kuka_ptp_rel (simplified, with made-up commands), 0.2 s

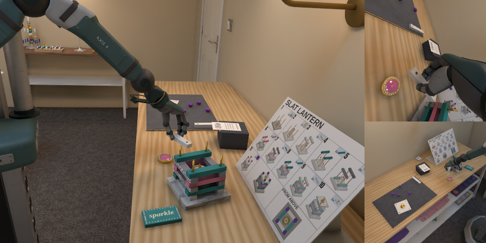R joints -90 39 96 5 -23, 65 639 107, 24 8 -97, -31 95 1, 17, tips 16 30 124, 20 62 125, 4 62 125. Torso joints 615. Base. Camera 899 277 545, -84 38 -39, 40 92 5

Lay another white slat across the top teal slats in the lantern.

PTP_REL {A1 0.24, A2 -0.67, A3 0.07, A4 0.59, A5 -0.15}
GRIP(1.7)
